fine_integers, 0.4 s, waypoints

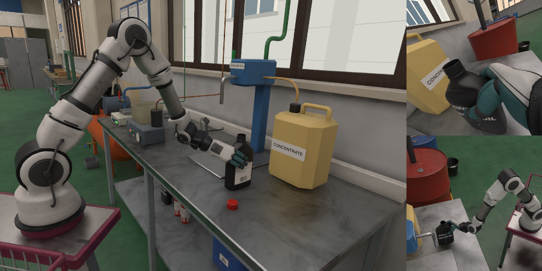R 662 -619 127, 59 -58 -56, -70 -72 0, 52, tips 15 12 124, 21 79 125, 4 79 125, -12 79 122. Camera -250 -627 508, 94 16 -31, 18 -98 3
66182,-61852,12737,23172,-9433,12245,5217,1537,1167,12419,2107,7871,12523,408,7896,12492,-1246,7850,12179

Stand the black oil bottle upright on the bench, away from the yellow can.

66198,-61915,13439,23166,-9436,12254,3748,1639,3635,12037,2099,6483,12328,412,7005,12397,-1237,7464,12083
